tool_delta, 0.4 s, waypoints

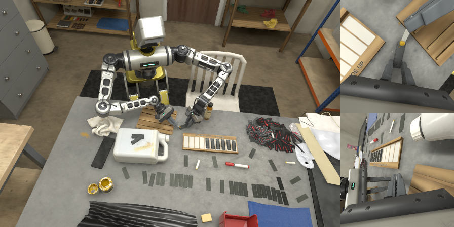R 81 1093 712, 69 59 -42, -72 63 -31, 1. L 167 1126 741, -32 94 -13, -38 0 92, 23. Base. Camera 1848, 4 81 59, 100 -4 0

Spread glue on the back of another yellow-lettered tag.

R497498504498500499499 L499500501500500500477 B500500500
